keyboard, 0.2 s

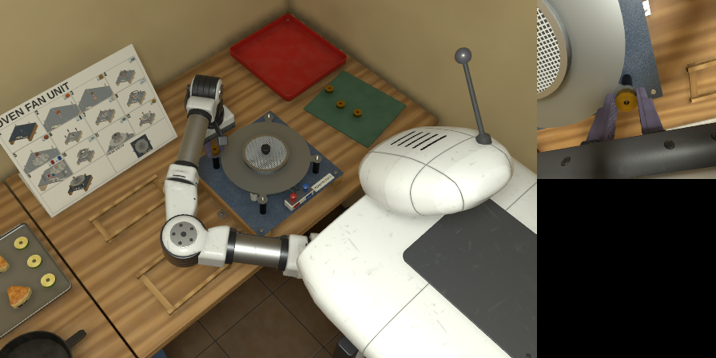R -139 1169 891, 0 100 0, -80 0 -60, 26. Base. Camera 1311, 0 83 56, 100 0 0

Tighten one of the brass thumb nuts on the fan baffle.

> d1 q10 z27
